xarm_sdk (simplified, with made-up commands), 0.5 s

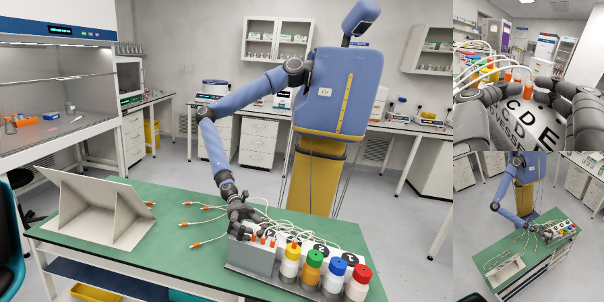R 918 -179 152, 76 65 -2, 64 -75 17, 18, tips 0 -22 159, 15 19 160, -15 19 160. Base. Camera 1560 -61 718, -86 -32 -38, -37 92 6
arm.set_servo_cartesian([918.3, -179.3, 151.6, 96.5, -80.4, 124.1])
arm.set_gripper_position(103)
arm.move_thumb(0.0, -21.6, 158.9)
arm.move_index(15.2, 19.4, 159.9)
arm.move_middle(-15.2, 19.3, 159.6)
base.move(0.0, 0.0, 0.0)

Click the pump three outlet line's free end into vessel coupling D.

arm.set_servo_cartesian([884.8, -207.8, 163.8, 96.7, -80.4, 123.9])
arm.set_gripper_position(134)
arm.move_thumb(0.0, -23.7, 158.5)
arm.move_index(15.2, 22.9, 159.9)
arm.move_middle(-15.2, 23.4, 160.3)
base.move(-0.1, 0.0, 0.0)
